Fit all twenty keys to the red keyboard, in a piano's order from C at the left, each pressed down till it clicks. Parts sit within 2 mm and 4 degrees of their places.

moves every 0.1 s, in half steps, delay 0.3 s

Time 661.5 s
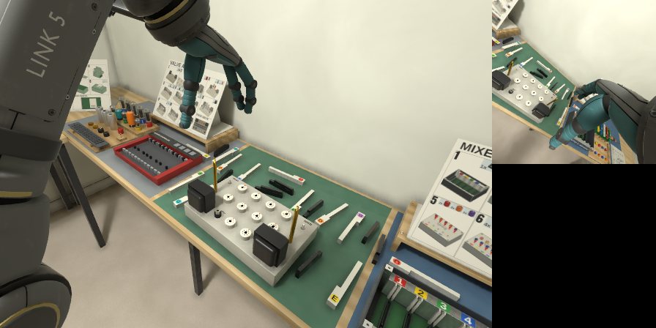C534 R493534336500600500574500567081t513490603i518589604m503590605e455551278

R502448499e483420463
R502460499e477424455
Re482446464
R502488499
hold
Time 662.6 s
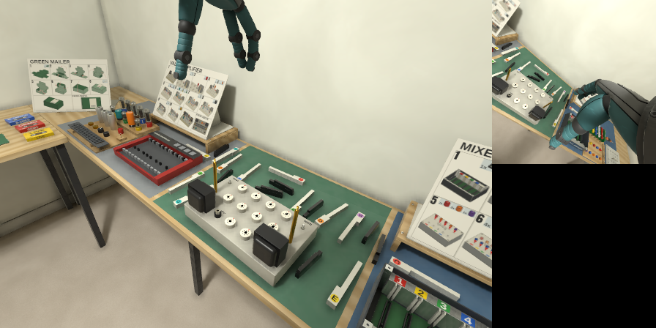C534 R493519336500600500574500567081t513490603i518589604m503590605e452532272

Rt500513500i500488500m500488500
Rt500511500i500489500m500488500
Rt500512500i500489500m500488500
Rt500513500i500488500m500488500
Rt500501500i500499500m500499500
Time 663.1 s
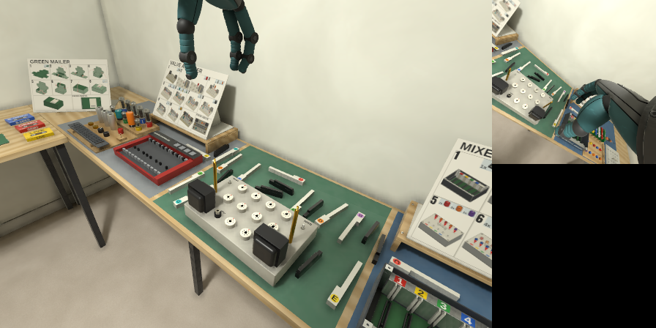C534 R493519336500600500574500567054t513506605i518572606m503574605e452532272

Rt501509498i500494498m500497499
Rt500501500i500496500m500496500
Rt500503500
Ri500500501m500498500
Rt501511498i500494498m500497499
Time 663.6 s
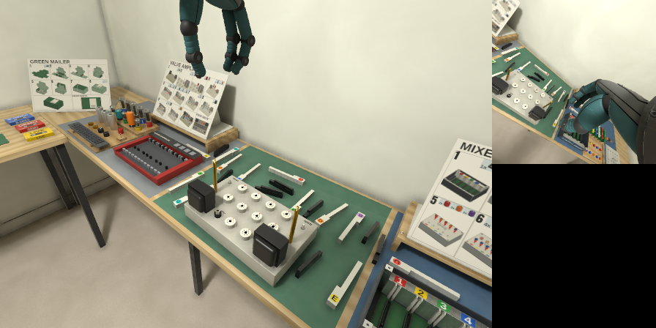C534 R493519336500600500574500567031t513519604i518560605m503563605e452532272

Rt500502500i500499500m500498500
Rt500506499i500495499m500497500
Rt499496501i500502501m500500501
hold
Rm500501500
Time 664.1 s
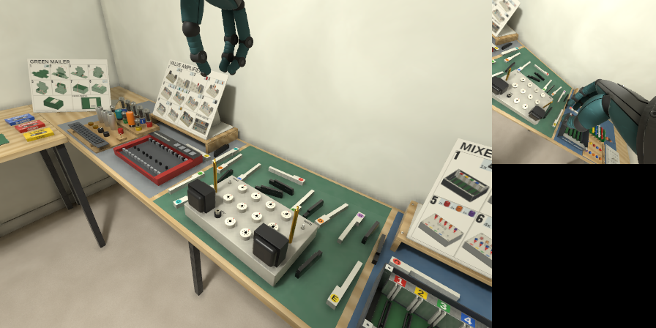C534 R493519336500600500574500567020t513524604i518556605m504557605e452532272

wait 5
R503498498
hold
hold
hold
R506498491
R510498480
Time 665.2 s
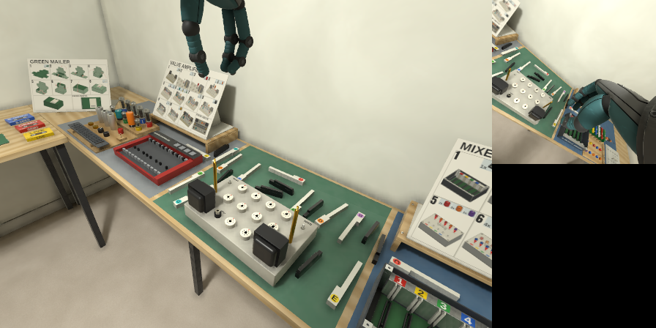C534 R493519336500600500574500567024t513521605i518557606m504558605e452532272

R524500448
R539506413500498500500
R557530370500490500500
R568560338500478500500
R580606312501452502500
R585648299501424502500
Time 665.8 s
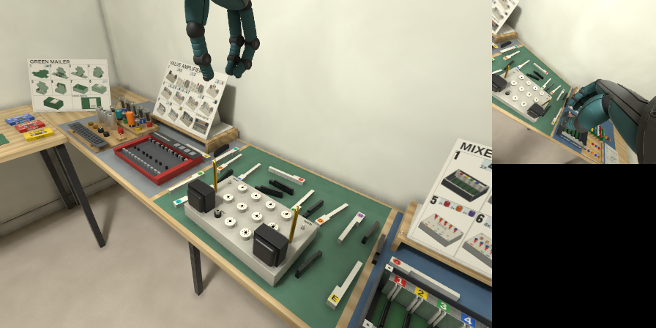C534 R496519330500600500574500567024t513521605i518557606m504558605e450530266

R585684296501398502500
R582706306501382502500
R569714335503388500500
R554716370504404499500
R537714414503434498500
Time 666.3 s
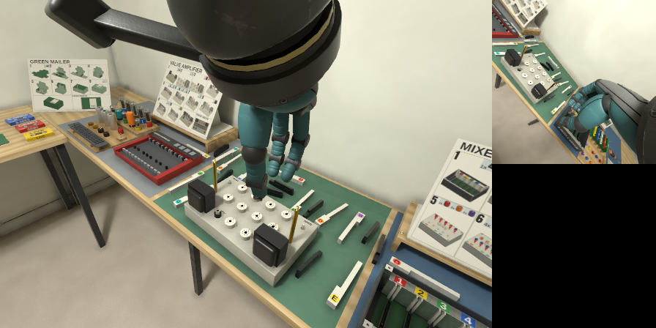C534 R511538296499600499548501588024t512521605i518557606m504558605e437527246

R521710450500460497500
R508690477
R501664492499492498500
R499618498
R500576500
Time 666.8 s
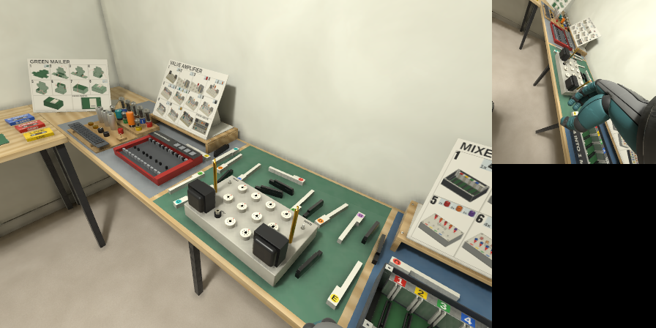C534 R521579272499600501492499600024t512521605i518557606m504558605e449528250

R500538500
hold
hold
hold
hold
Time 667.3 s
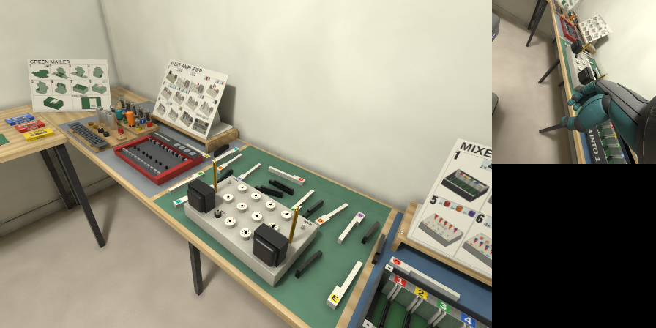C534 R521602271500600500488500599024t512521605i518557606m504558605e455529253

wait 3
R501500502
hold
hold
B502501500
B509503502
B519506505
B531510508
B541513510
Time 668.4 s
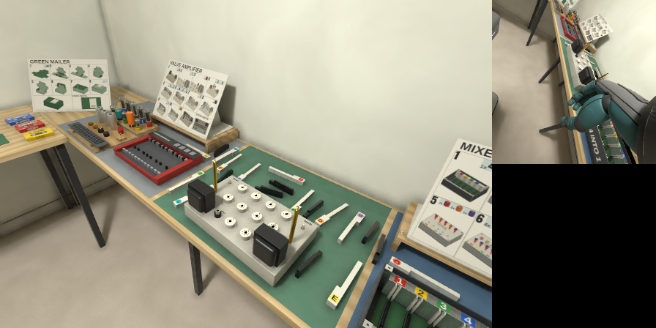C534 R521603271500600500488500599024t512521605i518557606m504558605e455529253

B551517513
B558519515
B563521516
B566522516
B568523517
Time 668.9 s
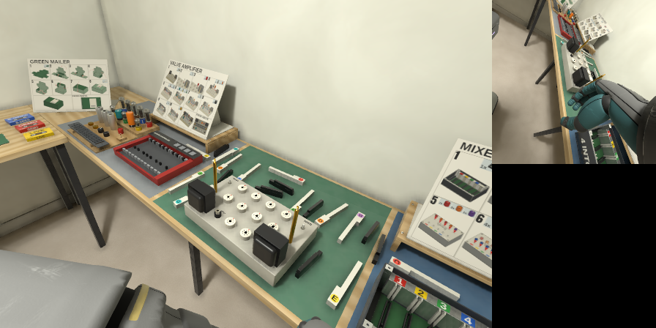C534 R529603288500600500485500599024t512521605i518557606m504558605e463529269

B568523517
B565521517
B561520516
B554518514
R499498498 B547515511
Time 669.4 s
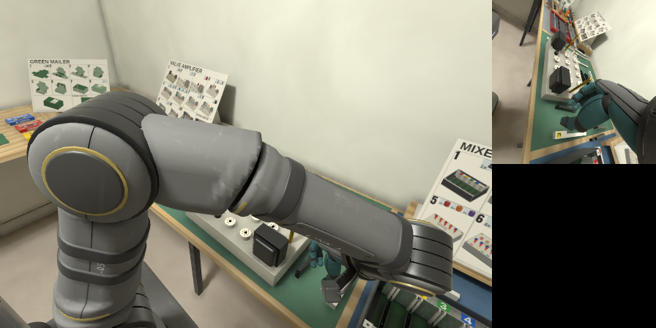C534 R542603325500600500480500598024t512521605i518557606m504558605e478529302

B537512509
B527509507
B515505504
hold
hold
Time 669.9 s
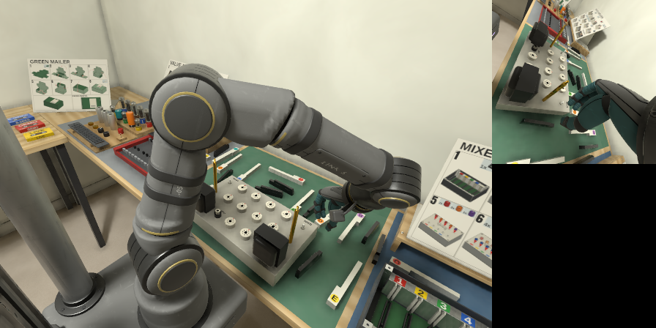C534 R552603355500600500475500597024t512521605i518557606m504558605e488529328

hold
hold
hold
R510500493500494500500
R523504481500482500500
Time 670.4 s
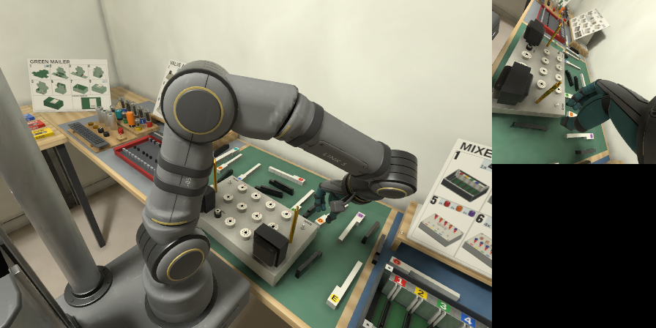C534 R552603358500600500474500597024t512521605i518557606m504558605e489529332

R553520454500458500500
R582546429500434500500
R599596414500420500500
R599640414500420500500
R574668435501438502500
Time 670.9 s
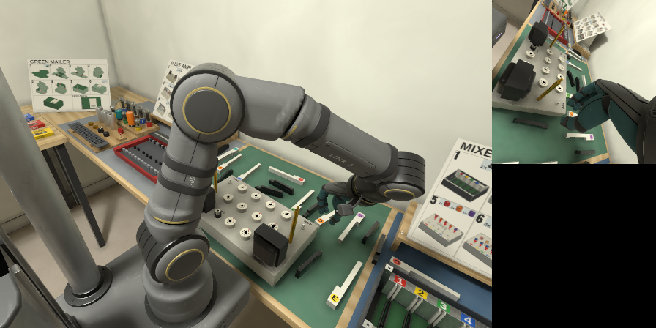C534 R555603356500600500467500594024t512521605i518557606m504558605e493530334

R546670457500460500500
R521636478
R507592490
R500548497
hold
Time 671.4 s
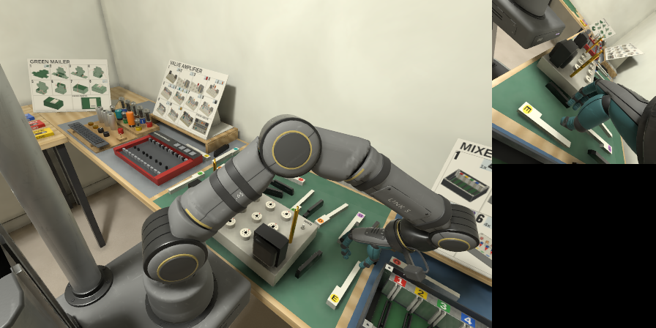C534 R571627342499600500429499571024t512521605i518557606m504558605e522550339

hold
R501500502500500500500
hold
hold
R500500500
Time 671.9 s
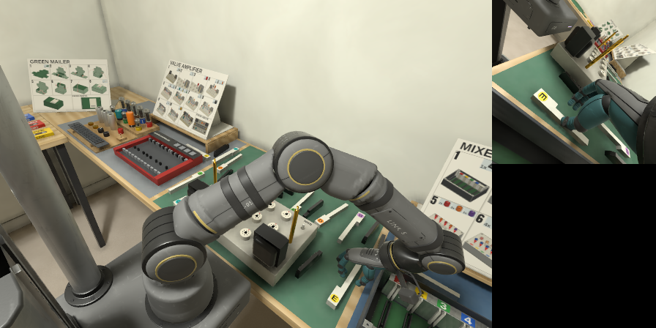C534 R572639341500600500427500568024t512521605i518557606m504558605e526555339

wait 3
R500512503
R501526504
R501538504e511520509
R501542504
R501540504
R500534503
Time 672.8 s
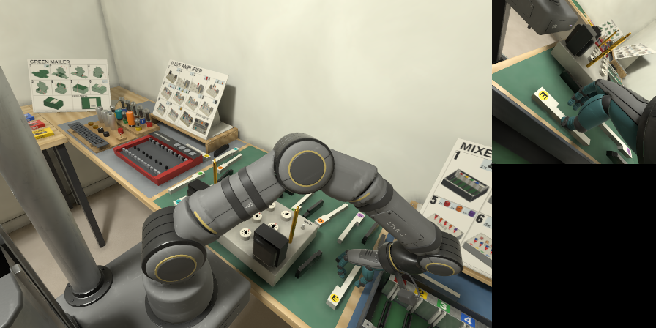C534 R572641341500600500427500568024t512521605i518557606m504558605e527556339

R500526500
R500518500
hold
hold
hold
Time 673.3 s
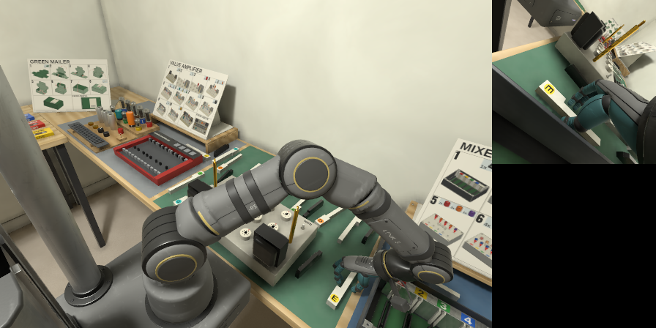C534 R572647342500600500427500568024t512521605i518557606m504558605e529559341

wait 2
Rt501512500i501494500m500493501
hold
Rt501512499i500494500m500492500
Ri499492499m500495499
Rt501509498m500493498
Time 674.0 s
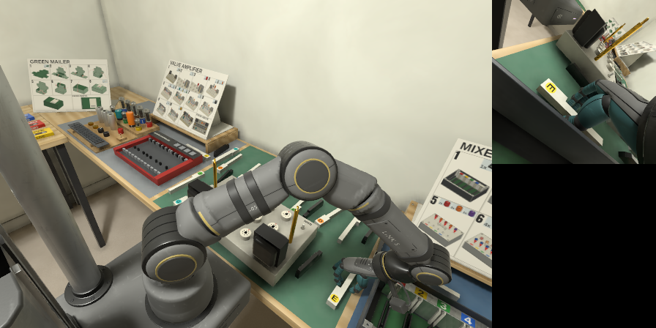C534 R572649342500600500427500568021t513523605i518556606m504557606e529560341

Rt501513496i499492499m500493498
Rt501518494i499491498
Rt501519494
Rt501521492
Rt500521492
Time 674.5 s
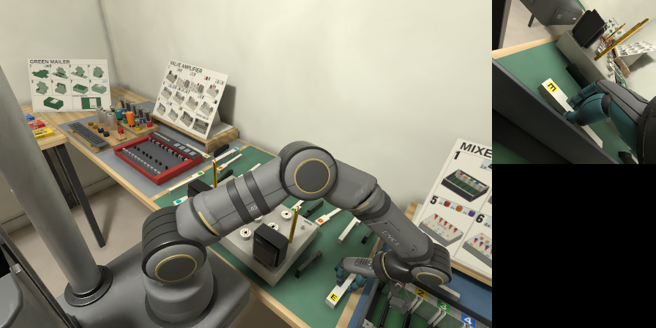C534 R572649342500600500427500568008t513530605i518551607m503550606e529560341

hold
hold
R500492500
R500476500
R498436504
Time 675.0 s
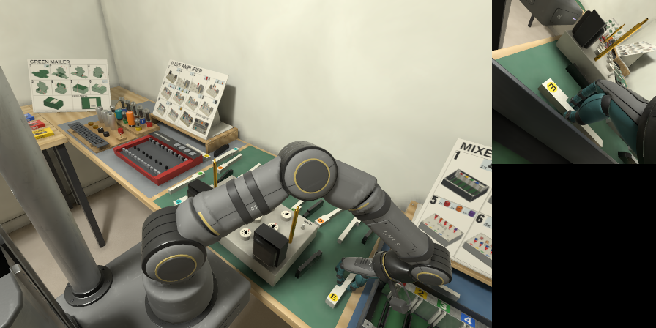C534 R572649342500600500427500568007t513531605i518551607m503551607e529560341

R490390510
R467336529
R438296552e390386505
R401274581501498502500e355376501
R371272605
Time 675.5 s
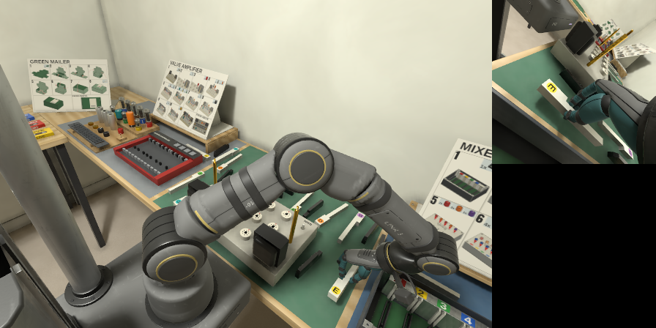C534 R572639343500600500427500568007t512532605i518552607m503552607e527556340

R350302620501496502500
R339342625
R334398629500496503500
R335442631501496504500
R335474633501496504500
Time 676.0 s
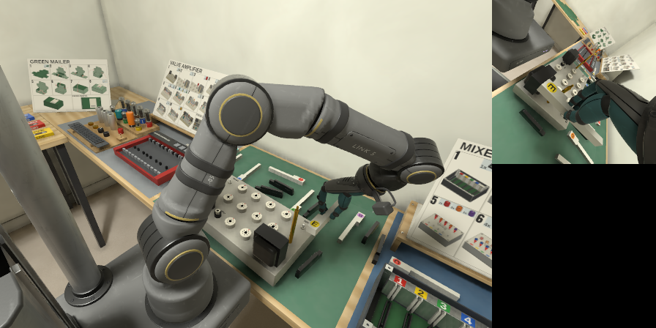C534 R552598359501600500426501567007t512532605i518552607m503552607e501534339

R335490633502496503500
R335496633501496502500
R335500633501496502500
R336500635
R336500635501496502500
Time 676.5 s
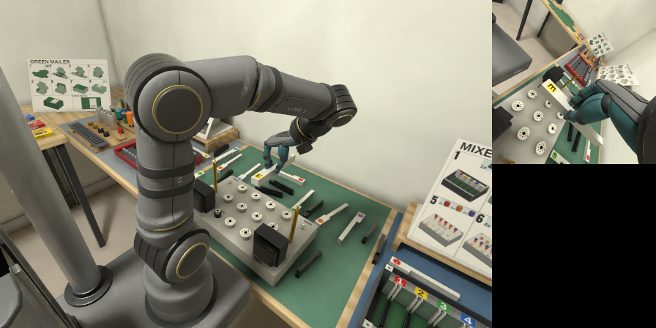C534 R521588384500600500424500566007t512532605i518552607m503552607e480527328

R334500636
R333500635503496500500
R333500635
R333500635504498502500
R333500635504496502500
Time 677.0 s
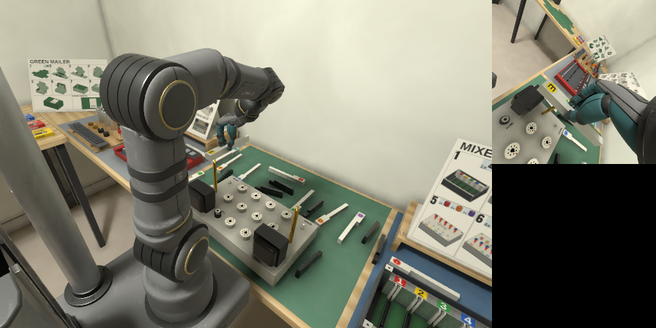C534 R490588410500600500423500564007t512532605i518552607m503552607e475527327

R334500636
R333502635502496503500
R334512636
R336544632502498503500
R346584625
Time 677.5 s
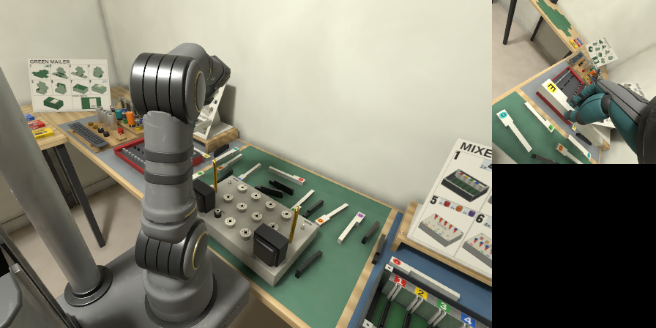C534 R459588435500600500421500562007t512532605i518552607m503552607e477529342

R369642606504498502500
R399686582
R434704552e471590587
R465694527e485578568
R485650510e493556545
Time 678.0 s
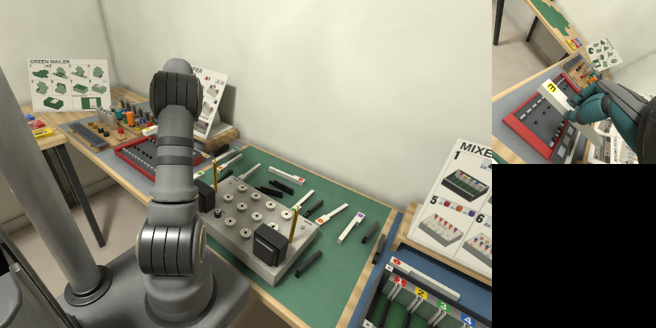C534 R430601458500600501420499560007t512532605i518552607m503552607e472541367

R497600502
R500552500
hold
hold
R502502499
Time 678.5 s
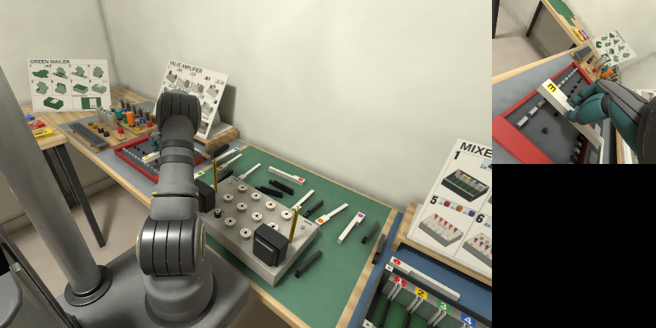C534 R424631463499600502420498560007t512532605i518552607m503552607e469554380

hold
hold
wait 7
R504504499502502506500
R508512501505504511500
R510518500507506513500
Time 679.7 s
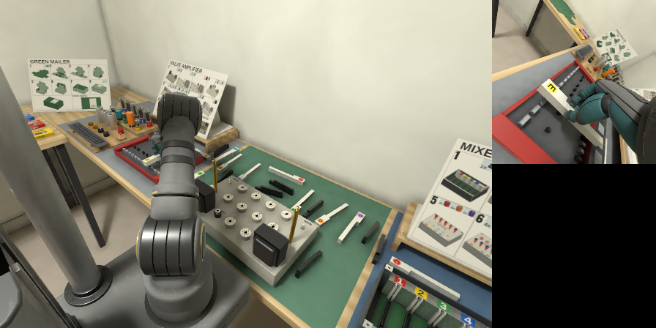C534 R423633463499600502420498560007t512532605i518552607m503552607e469556381

R510522500505506511500
R507524500505504507500
R504526499
R504524499
R502518499
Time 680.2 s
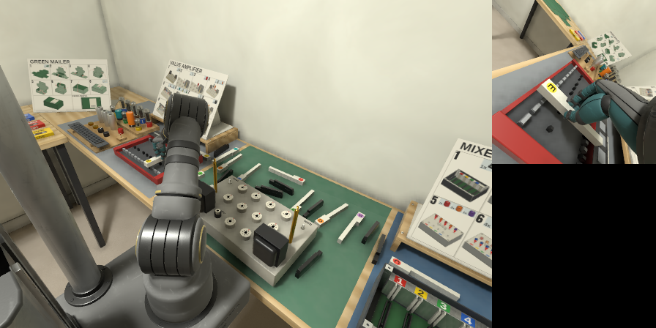C534 R424636464493600505422492562007t512532605i518552607m503552607e472556381

R502512499
R502508499
hold
hold
R502500499
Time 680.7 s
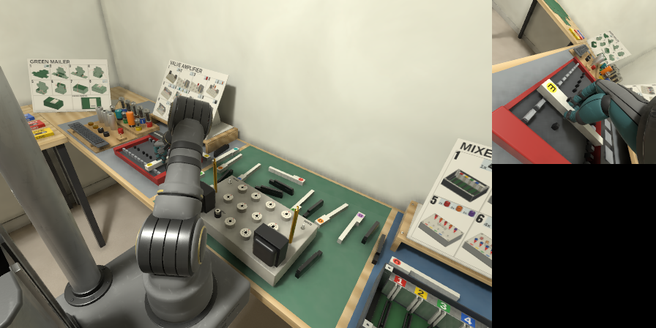C534 R425640464493600506423490563007t512532605i518552607m503552607e474558382

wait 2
Rt499502500i500495499m500496499
Rt499500500i500499500m500499500
Rt500499500i500501500m500501500
Ri500502500m500502500
Rt500499499i500503499m500503499
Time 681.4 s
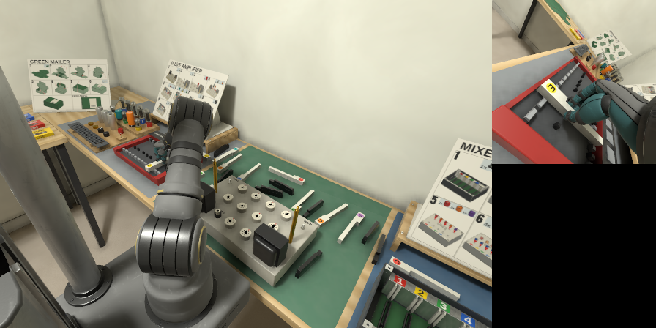C534 R425641464493600506423491563008t512531605i518552607m503552607e474558383

Rt500498499i500503499m500503499
Rt500492499i500506499m500506499
Rt501493500i500503499m501503499
Rt501495500i500501499m501500499
Rt501499500i500498499
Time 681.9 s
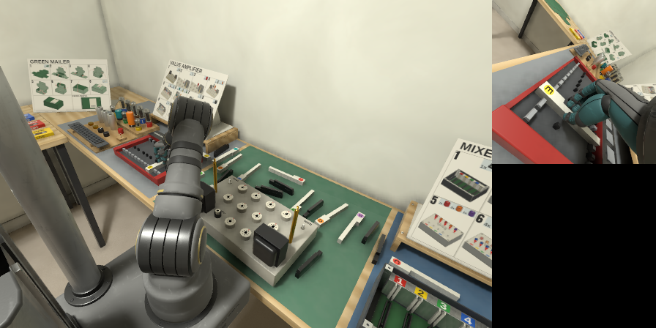C534 R425641464493600506423491563014t512528605i518555606m503555607e474558383

hold
Ri500499500
Rm500499500
hold
R502490499499500498500
R503476500497500495500
R507470500489500488500
R516474498483500480500
R520486498480502475500
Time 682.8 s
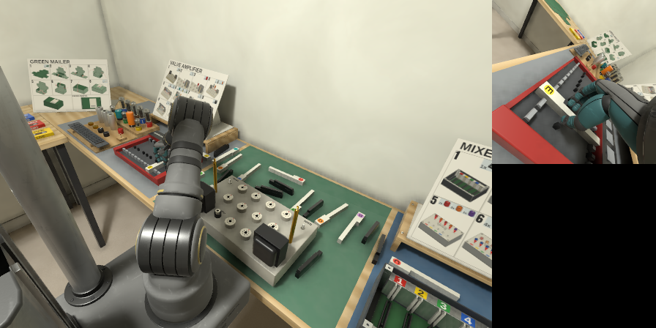C534 R425641464493600506423491563020t513523605i518556605m504556606e474558383

R520498498484502477500
R516510498487502482500
R509518499493500490500
R504522499
R502522499
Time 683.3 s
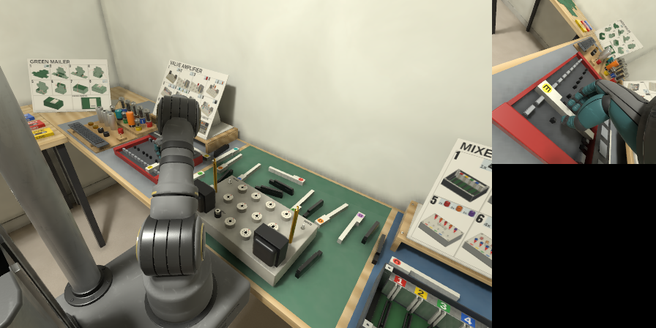C534 R427637463504600496423505563020t513523605i518556605m504556606e467557382

R502516499
Rm500501500
hold
hold
Rm499502500
